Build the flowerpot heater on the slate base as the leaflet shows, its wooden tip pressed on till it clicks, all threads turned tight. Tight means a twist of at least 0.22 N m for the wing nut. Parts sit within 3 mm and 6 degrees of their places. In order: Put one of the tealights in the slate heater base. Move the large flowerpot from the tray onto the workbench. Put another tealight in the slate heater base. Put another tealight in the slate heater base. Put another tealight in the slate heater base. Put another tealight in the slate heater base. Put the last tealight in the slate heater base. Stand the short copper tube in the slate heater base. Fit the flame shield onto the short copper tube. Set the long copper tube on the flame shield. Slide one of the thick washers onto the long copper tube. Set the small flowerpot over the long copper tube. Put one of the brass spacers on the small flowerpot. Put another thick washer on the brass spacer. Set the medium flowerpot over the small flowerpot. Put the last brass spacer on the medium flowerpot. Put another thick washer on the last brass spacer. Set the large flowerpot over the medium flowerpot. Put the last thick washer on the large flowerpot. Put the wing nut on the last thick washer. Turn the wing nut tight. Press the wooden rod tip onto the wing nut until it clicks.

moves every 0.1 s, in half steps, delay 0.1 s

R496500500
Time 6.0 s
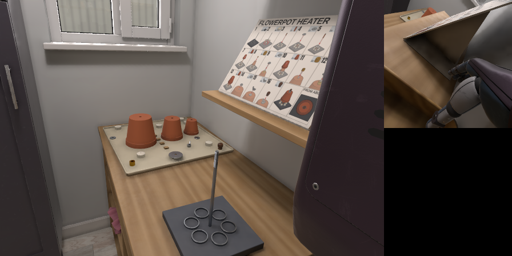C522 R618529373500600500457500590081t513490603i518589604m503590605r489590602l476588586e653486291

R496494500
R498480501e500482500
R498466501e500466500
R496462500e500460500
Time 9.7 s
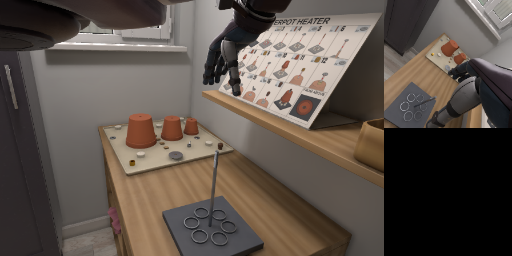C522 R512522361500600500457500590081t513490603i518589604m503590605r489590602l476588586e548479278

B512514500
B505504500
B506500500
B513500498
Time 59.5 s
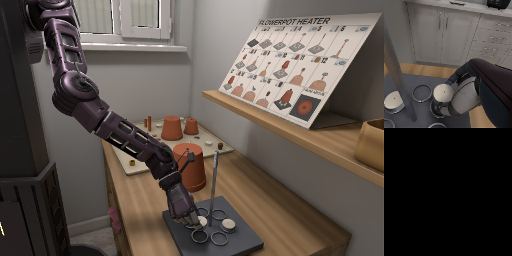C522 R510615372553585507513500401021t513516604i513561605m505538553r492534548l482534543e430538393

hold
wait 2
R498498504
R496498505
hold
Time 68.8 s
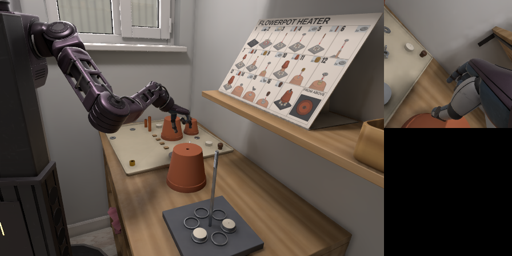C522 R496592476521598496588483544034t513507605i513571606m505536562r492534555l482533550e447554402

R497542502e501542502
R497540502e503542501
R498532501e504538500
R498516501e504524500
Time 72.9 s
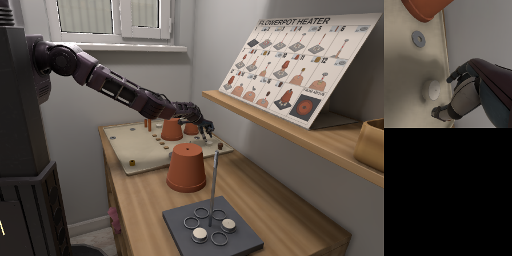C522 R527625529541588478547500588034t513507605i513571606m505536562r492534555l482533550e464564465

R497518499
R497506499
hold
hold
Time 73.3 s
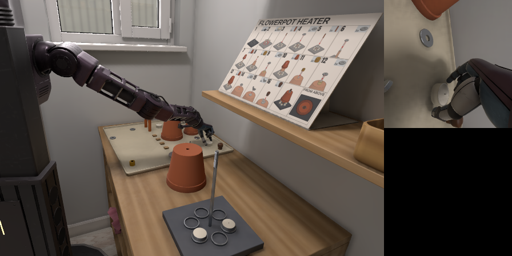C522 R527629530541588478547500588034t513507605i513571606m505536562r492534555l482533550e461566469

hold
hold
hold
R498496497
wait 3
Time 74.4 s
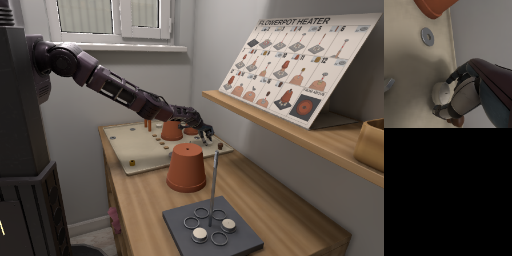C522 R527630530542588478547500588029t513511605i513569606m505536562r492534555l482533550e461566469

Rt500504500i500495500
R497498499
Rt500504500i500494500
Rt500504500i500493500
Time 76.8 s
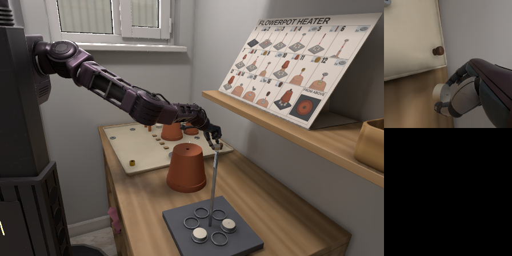C522 R532614485540589476553499585021t512516604i512561605m505537553r492535548l482535543e467555425

R508480389498518501500e448544445
R507482390498518501500e452536451
R506482393499516498500e456524456
R508482392499516498500e458522462
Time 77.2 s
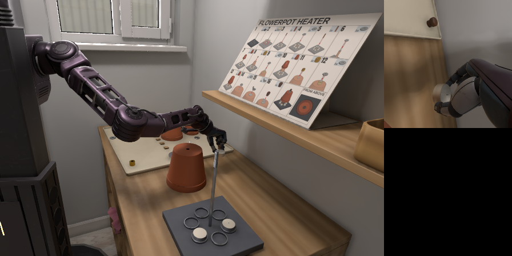C522 R534609462536589471563500578021t512516604i512561605m505537553r492536547l482535542e457563412

R506480393500518500500e462514466
R503486392500518500500e464516472
R499492393497516499500e465510471
R493504394497516499500e464506470
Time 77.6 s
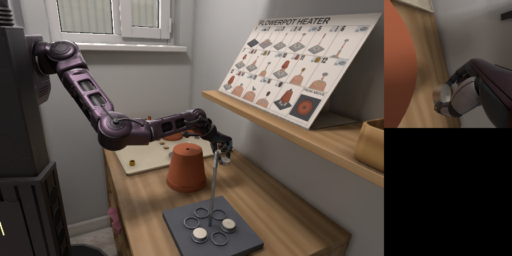C522 R535606439532589468571499570021t512516604i512561605m505537553r492536547l482535542e449567404

R488512394497516499500e461514476
R482522395500516500500e457518481
R475532399500516500500
R472536403499516498500
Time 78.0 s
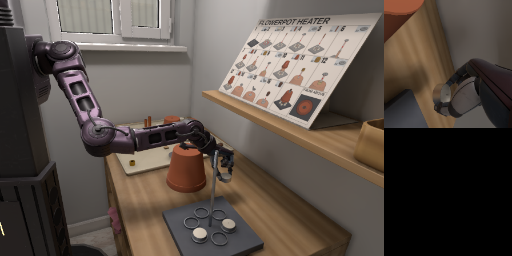C522 R532610416528589464579500562021t512516604i512561605m505537553r492536547l482535542e440569398

R471538408499514498500
R474532423500512500500
R481524442498508501500
R487514466498506501500
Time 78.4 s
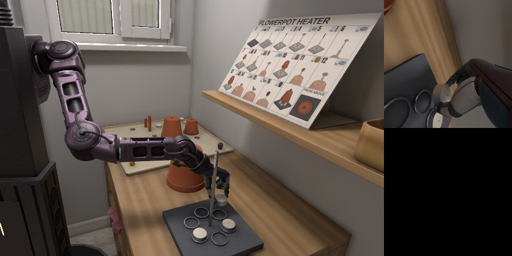C522 R527617398525589461584500554021t512516604i512561605m505537553r492536547l482535542e432570394

hold
R497500499
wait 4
R498498504t500513497
R498498505
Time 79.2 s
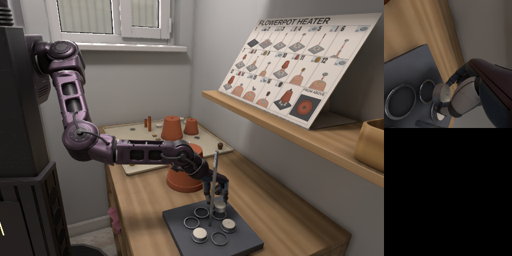C522 R526619395524588460585500552021t512516604i512561605m505537553r492536547l482535542e431570393

hold
hold
hold
R498512505499500498500
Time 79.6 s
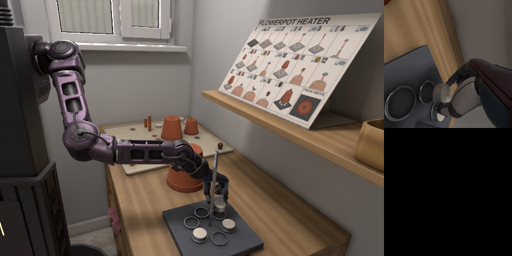C522 R526619395524588460585500552021t512516604i512561605m505537553r492536547l482535542e431570393

R499524507497498499500
R498526505
R498518504
R498512501
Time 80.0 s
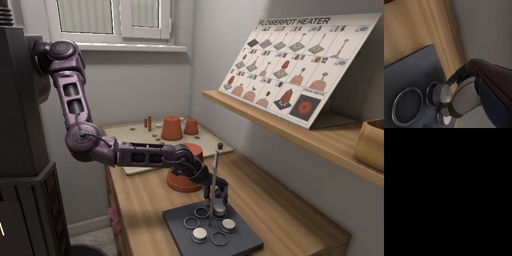C522 R526623396525588459585501553021t512516604i512561605m505537553r492536547l482535542e432571394

R498506501
R499504503
R497504502
R497504502
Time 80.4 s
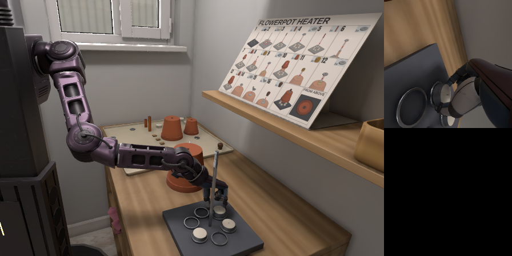C522 R527625396525588459585501553021t512516604i512561605m505537553r492536547l482535542e432572395

R497504502
R498502501
hold
hold
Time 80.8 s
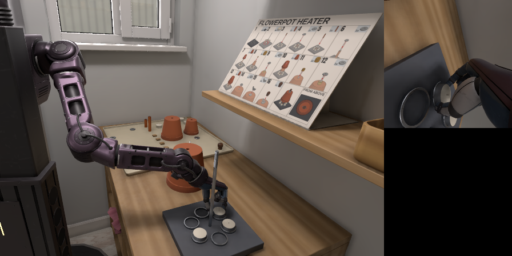C522 R526626396525588459585501553021t512516604i512561605m505537553r492536547l482535542e432572396

hold
Rt500507499i501494499
R499496503t500501500i500499500
Rt500498500i500502500
R497494502t500496500i500504500
R497486502t500495500i500506500m500499502r500500501l500500501
R497476502m500500505r500498505l500498504
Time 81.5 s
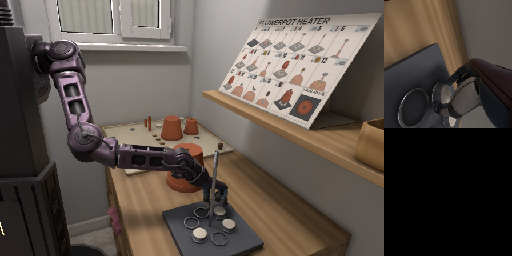C522 R527626396525588459585501553024t512514604i512564605m505537553r492536547l482535542e432572395

R498472501t501498500m500500505r500499504l500499503
R498472501t501500500m500500505l501499505
R498482501i501500500m500500505r500500502
Rl500499503
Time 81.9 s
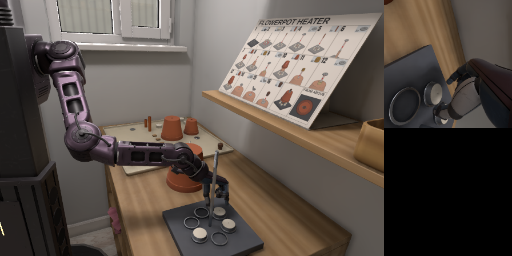C522 R527621396525588459585501553030t512510604i512568605m505537558r492534551l482534546e432571394

Rm500500502r500500502
Rr500500502l500500501
hold
R495492512t500496500i500503500r500500502
R495482528501498502500
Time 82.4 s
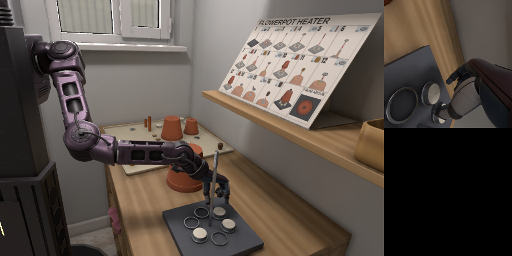C522 R527620396525588459585501553029t512510604i513568605m505537562r492534554l482533549e432570393

R492470551506494506500t500497500i500503500
R490458572509492508500e510496501
R487450586512490509500e515498505
R486446593512490509500
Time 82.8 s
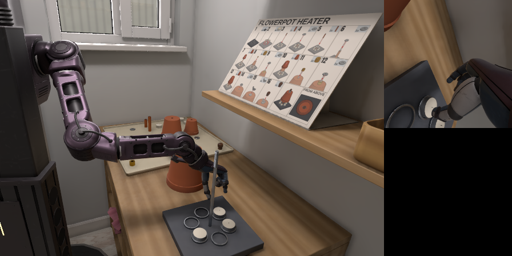C522 R525614406523590463583502556034t512507604i513571605m505537562r492534555l482533550e432570393

R485444596513488511500e527496515
R484446594511488512500e530498520
R480450594511490512500
R475454597513490511500
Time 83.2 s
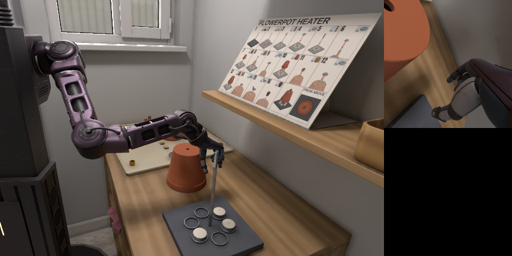C522 R523603425519594473578502563035t512507604i513572605m505537562r492534555l482533550e437569396

R467460597513488511500
R460464596511486512500
R456472596512486514500e531478506
R450480595512486514500e531470501
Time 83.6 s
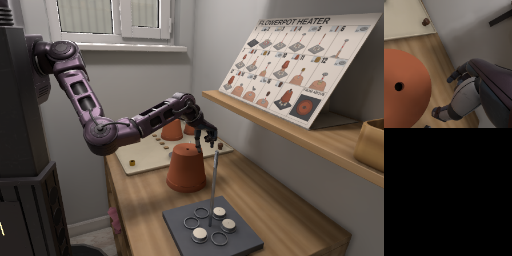C522 R516595446513598483572503569035t512507604i513572605m505537562r492534555l482533550e442569400

R443486590511486515500e527480508
R438490590512486516500e527480510
R437494591513486515500e525488516
R436496589512486514500
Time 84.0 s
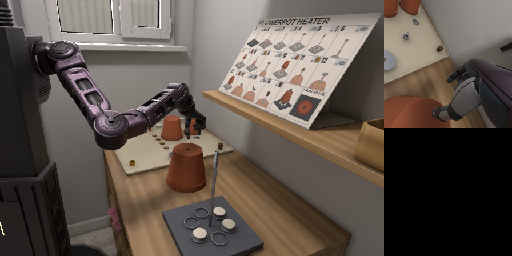C522 R505592465504600491565504576035t512507604i513572605m505537562r492534555l482533550e448564401

R434496590511486515500e526498529
R436494589511486515500e532488528
R436496589511486515500e531494535
R437498591512486514500
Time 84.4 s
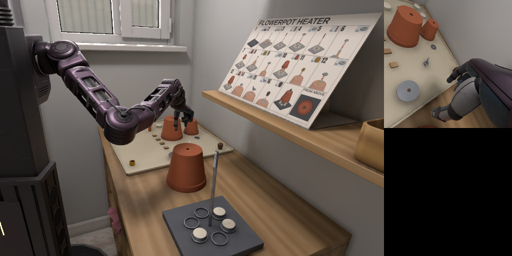C522 R492591484494600499556504582035t512507604i513572605m505537562r492534555l482533550e454562406

R442500593512486514500
R443504594512486514500
R445508593512490514500
R446510595512498514500
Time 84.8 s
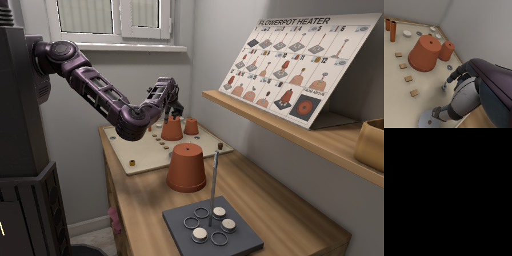C522 R479591504484599506547502588035t512507604i513572605m505537562r492534555l482533550e459565417

R451512597511508515500
R454516597510514513500
R457520598511518512500
R460522599511520512500
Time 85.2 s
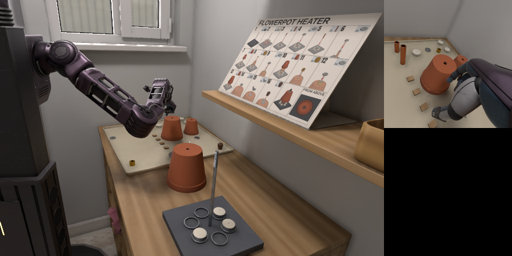C522 R469594524475596514550500587035t512507604i513572605m505537562r492534555l482533550e462568432

R461524598511520512500
R463526597511520512500
R464528599511520512500
R465528600511520512500
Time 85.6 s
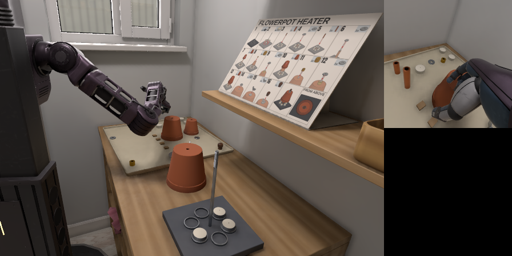C522 R460599545469592525562499579035t512507604i513572605m505537562r492534555l482533550e459574449

R464528599511520512500
R464526594510520510500
R468524578509518508500
R475518558508512507500
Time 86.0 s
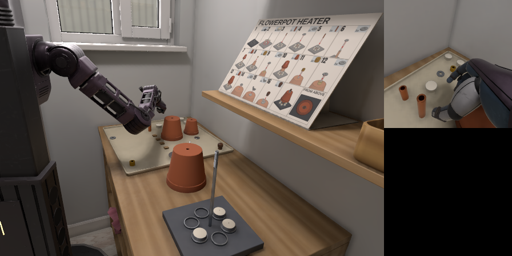C522 R453605566466587536572500569035t512507604i513572605m505537562r492534555l482533550e449581467

R485510534505508504500
R493504516
hold
hold
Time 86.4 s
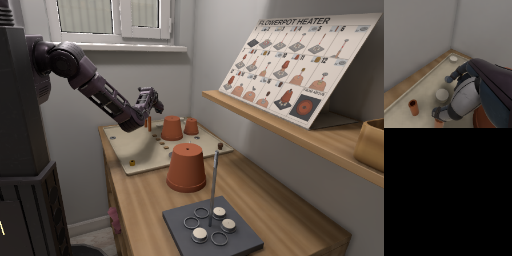C522 R450607575465584541576501565035t512507604i513572605m505537562r492534555l482533550e442583474

hold
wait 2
R500500496
R499500494
hold
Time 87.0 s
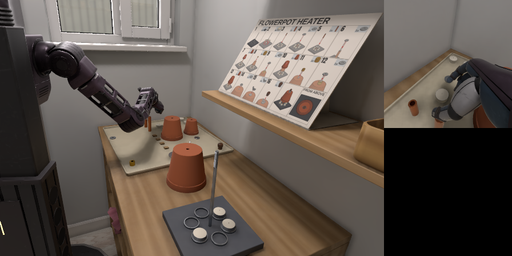C522 R450607574465584541576500565035t512507604i513572605m505537562r492534555l482533550e442583474

R499498498
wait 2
R496494498502498499500
R494490497
hold
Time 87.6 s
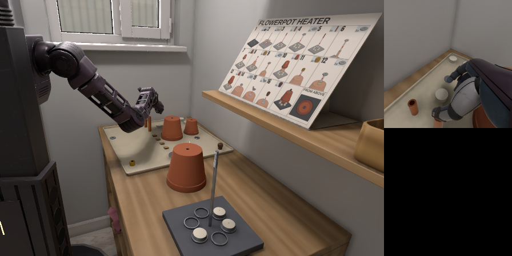C522 R450607574465584541576500565035t512507604i513572605m505537562r492534555l482533550e443583474

R497498499501502502500
hold
hold
hold
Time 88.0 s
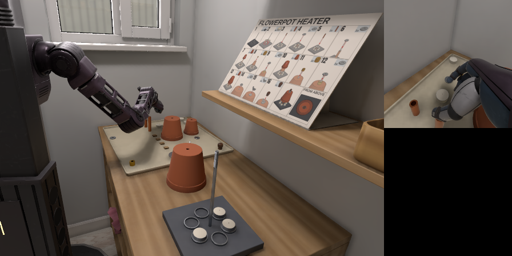C522 R449606574465584542576500565035t512507604i513572605m505537562r492534555l482533550e442583473

R503512505
R509526516
R515542526
R521554534
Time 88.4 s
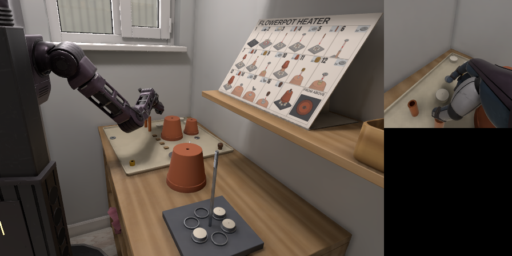C522 R450609575464584542576500565035t513507604i513572605m505537562r492534555l482533550e442583475

R522570536
R522568538501500497500t494501500
R515550526
R510538513
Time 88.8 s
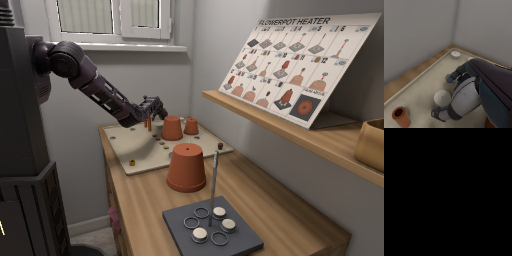C522 R455621583464584541576501565035t513507604i513572605m505537562r492534555l482533550e439581483

R504530502
R500526500t501500500
R497516499
R497506499
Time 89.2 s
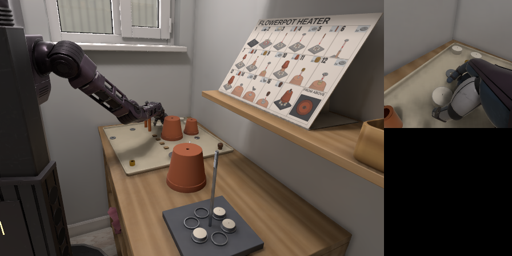C522 R456629585465584542576500565035t512507604i513572605m505537562r492534555l482533550e436579487

hold
hold
hold
R499500498t500505500i500495500
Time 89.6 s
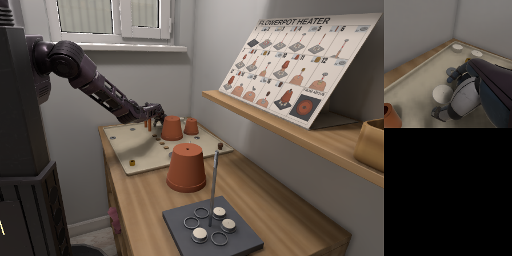C522 R456630585465584542576500565035t513507604i513572605m505537562r492534555l482533550e436579487

R497502499
Rt500505500i500495500
Rt500504500i500495500
Rt500504500i500495500
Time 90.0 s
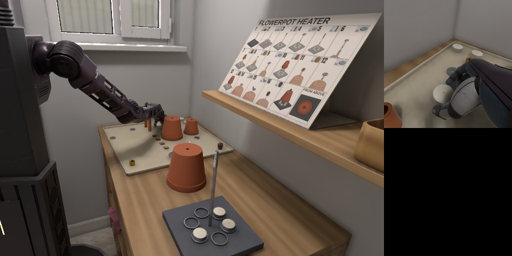C522 R456630585465584542576500565028t513512604i513567605m505537562r492534555l482533550e436579488

Rt500504500i500495500
Rt500504500i500495500
Rt500501500i500498500
Rt500506499i501493499m500500499r500500499
Rt500511498i501489497m500500497r500500497l500500498
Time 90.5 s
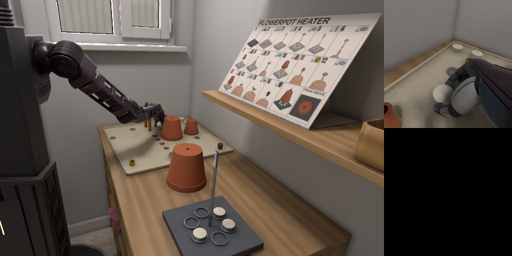C522 R456630585465584542576500565023t513514605i513562606m505537562r492534555l482533550e436579488

Rt500512498i501488497l501500498
Rt501513498i501487498m500500497
Ri501488498m500500497r500500498l501500498
R499488498r500500498
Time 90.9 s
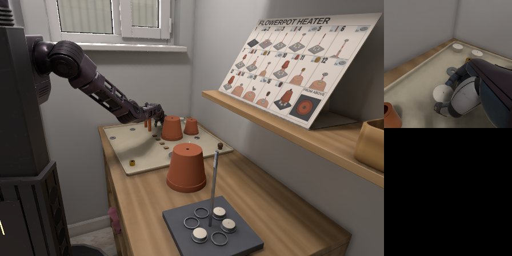C522 R456630585465584542576500565021t513516604i513561605m505537558r492534552l483533548e436579488

R499470498m500500497r500500498l500500498
R499446498
R500428500m500500498r500500498l500500498
R504412500
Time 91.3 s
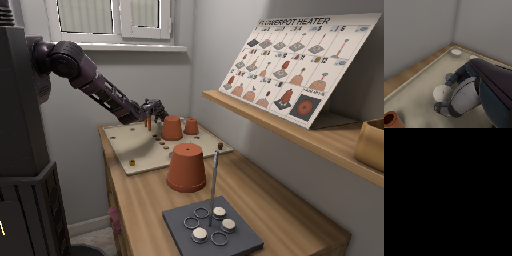C522 R456622585465584542576500565021t513516604i512561605m505537555r492534550l482533545e437580486

R507398501m500501498r500500498l500501498
R507392501e534470504
R510394501
R509410500r499501499l500501499
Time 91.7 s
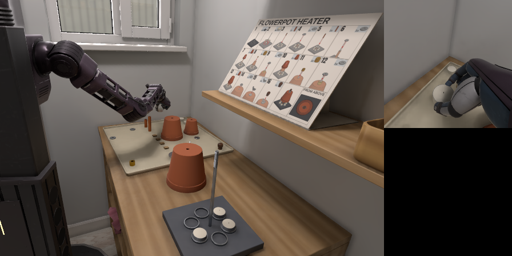C522 R458602585465584542576499565021t513516604i512561605m505538553r492534548l482534543e443576485

R504432500
R502458499
R500482500
Rr500501499
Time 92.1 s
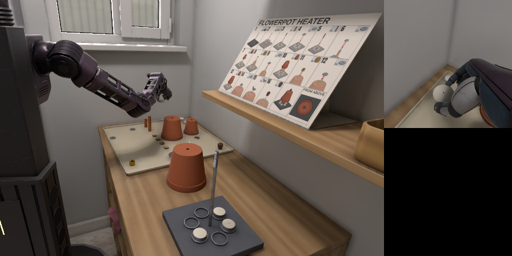C522 R460589585465584542576500565021t513516604i512561605m505538553r491535547l482535543e447571486

hold
hold
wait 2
B500500495
B500500481
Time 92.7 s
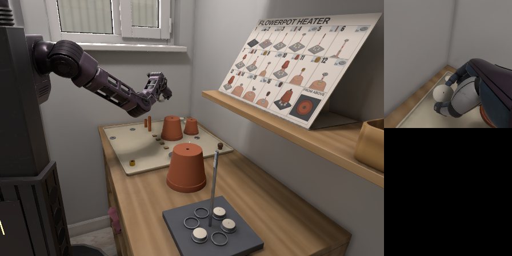C522 R460589585465584542576500565021t513516604i512561605m505538553r491536547l482535542e447571487

B500500463
B500500450
B500500446
B500500452
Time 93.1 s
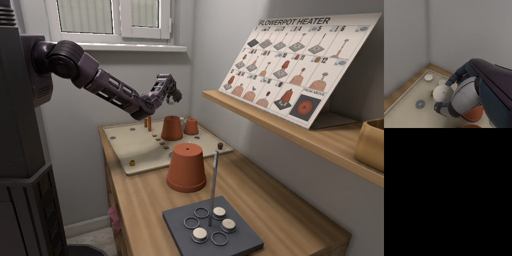C522 R479589573470584546583500555021t513516604i512561605m505538553r491536547l482535542e452571478

B500500465
B500500483
hold
hold
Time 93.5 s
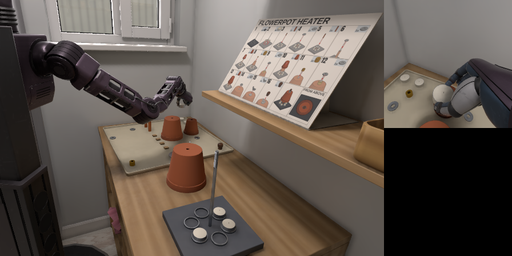C522 R491589562474584548588500548021t513516604i512561605m505538553r491536547l482535542e458571468

hold
hold
Rt500513497r500501500
hold
hold
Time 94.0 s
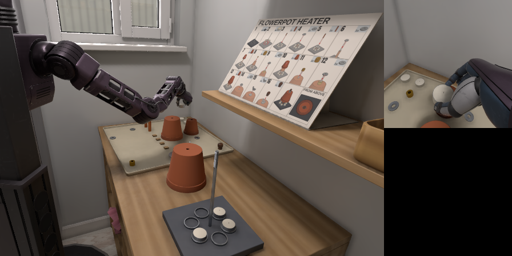C522 R491589562474584548588500548021t513516604i512561605m505538553r491536547l482535542e458571468

R499498478500504500500
R501498453500510500500
R503500425500516500500
R504500406500522500500
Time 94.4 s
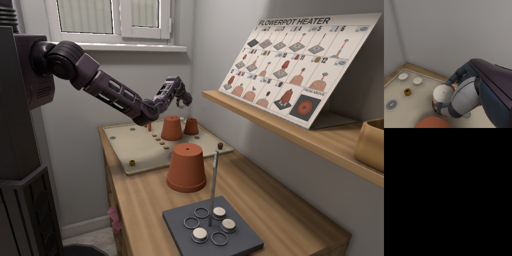C522 R491589558476584549589500545021t512516604i512561605m505538553r491536547l482535542e458573464

R506500393500524500500
R507500390500524500500
R507502390500524500500
R507502390498526501500e501500401
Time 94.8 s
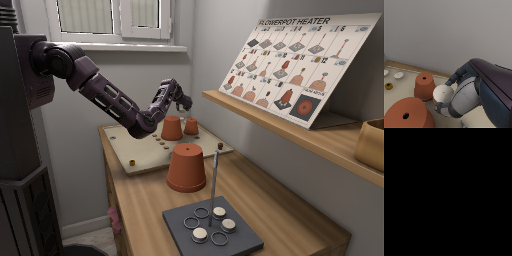C522 R493590537484584553596499530021t512516604i512561605m505538553r491536547l482535542e458578446

R508502388498526501500e515476388
R506502389498524501500e514466386
R507502390498524501500e502468393
R505502391500526500500e485476405
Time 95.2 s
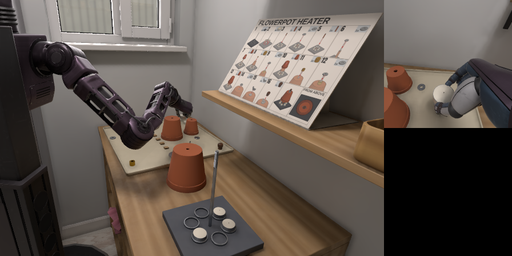C522 R495590513494584555599500512021t512516604i512561605m505538553r491536547l482535542e459576424

R505502391500526500500e475478408
R508502392498526501500e468478412
R509502391498526501500e456488422
R509502391500526500500e443498429
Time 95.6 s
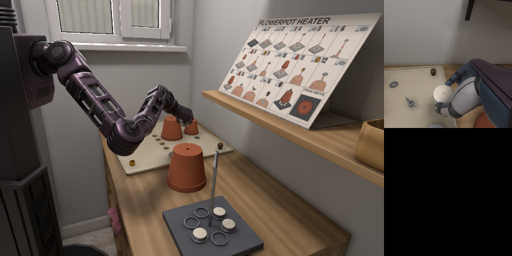C522 R497590490504584555600500493021t512516604i512561605m505538553r491536547l482535542e454571404

R508502389500526500500e436498433
R508502392497526499500e438494439
R508502392497526499500e433502451
R509502394500526500500
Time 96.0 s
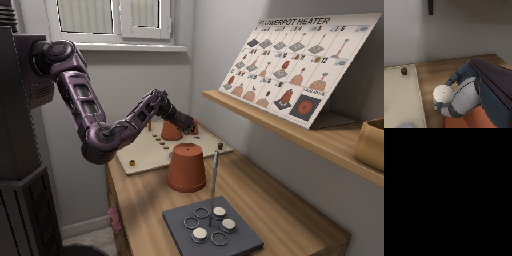C522 R500590467514584553597500475021t512516604i512561605m505538553r491536547l482535542e442570390

R508502392500526500500
R508502392500526500500
R507502395500526500500
R507502395499524498500e447480468
